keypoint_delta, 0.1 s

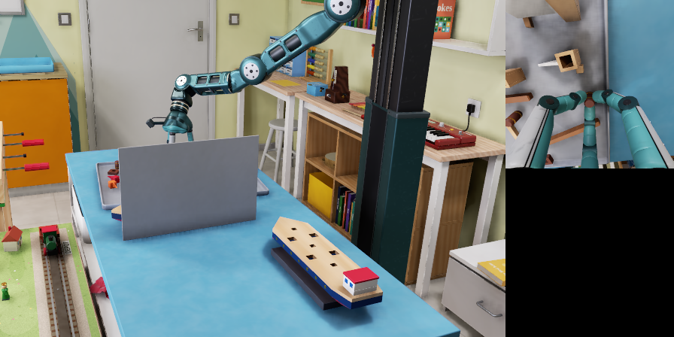R -235 594 1760, 0 100 0, 31 0 95, 13, tips 0 -15 152, 12 7 153, -14 8 153. Base. Camera 624, 1 34 94, 100 -3 0

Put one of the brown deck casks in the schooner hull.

R500500500504499512496499488t500510495i486492491m514492491 B500500500
